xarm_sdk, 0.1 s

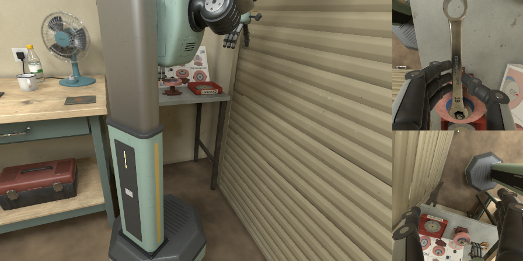R 383 -177 1216, -1 0 -100, -99 16 1, 126, tips 0 -75 145, 23 74 147, 0 74 147, -23 74 147. L 381 327 963, -4 -3 -100, 62 79 -5, 13, tips 0 15 143, 23 -17 147, 0 -16 147, -23 -14 146. Base. Camera -644 -625 1326, 75 47 -46, 56 -83 6
right.set_servo_cartesian([383.2, -177.2, 1215.9, 179.2, 0.0, -99.5])
right.set_gripper_position(850)
right.move_thumb(0.0, -75.3, 145.1)
right.move_index(23.0, 73.6, 146.7)
right.move_middle(0.0, 73.6, 146.7)
right.move_ring(-23.0, 73.7, 146.7)
left.set_servo_cartesian([380.9, 326.7, 962.8, -177.2, -0.5, 141.8])
left.set_gripper_position(86)
left.move_thumb(0.0, 15.0, 143.5)
left.move_index(23.0, -17.3, 146.9)
left.move_middle(0.0, -15.5, 147.0)
left.move_ring(-23.0, -14.0, 146.4)
base.move(0.0, 0.0, 0.0)

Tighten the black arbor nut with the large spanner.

right.set_servo_cartesian([383.7, -176.6, 1215.7, 179.2, 0.0, -99.5])
right.move_ring(-23.0, 73.6, 146.8)
left.set_servo_cartesian([389.9, 338.8, 963.5, -177.5, -0.6, 135.0])
left.set_gripper_position(3)
left.move_thumb(0.0, 0.6, 136.7)
left.move_index(23.0, -3.0, 142.0)
left.move_middle(0.0, -1.9, 142.4)
left.move_ring(-23.0, -3.7, 142.3)
base.move(0.2, 0.1, 0.0)
